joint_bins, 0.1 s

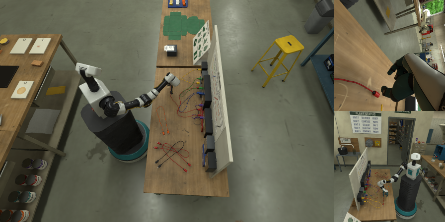R joints 54 -3 62 46 -108 -120, 613 -67 98, 39 30 -87, -63 78 -2, 19, tips 15 23 124, 15 71 125, 6 43 74, -10 40 66, -22 39 60. Torso joints 324. Base. Camera 17 -968 1562, 25 40 -88, 80 -60 -5

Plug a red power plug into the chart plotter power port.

131 127 122 127 128 125 49 128 128 128 128 128 128 128 128 128 128 128 128 128 128 128 128 128 128 128
